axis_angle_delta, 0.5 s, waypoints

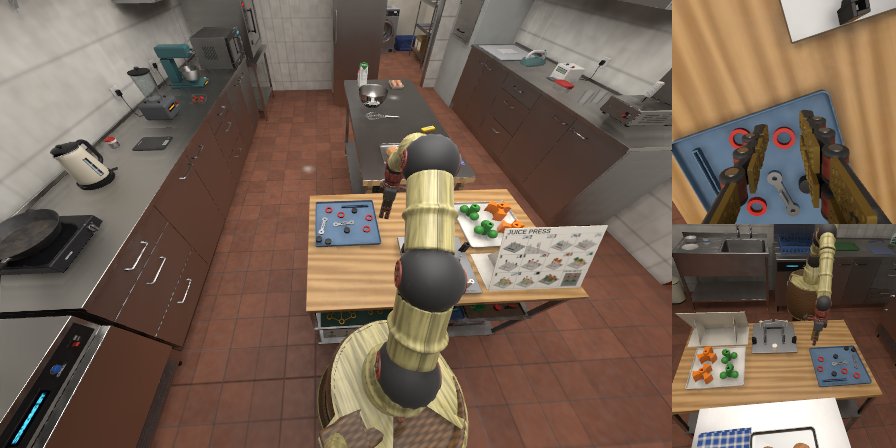R 601 -354 992, 0 -1 -100, -78 63 -1, 31. Base. Camera 48 155 1792, 57 -26 -78, -42 -91 0

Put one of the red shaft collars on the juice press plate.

position: 4.8 5.3 -4.7; rotation: 0.08 0.02 -1.00 2.5
base: 0.0 0.0 0.0
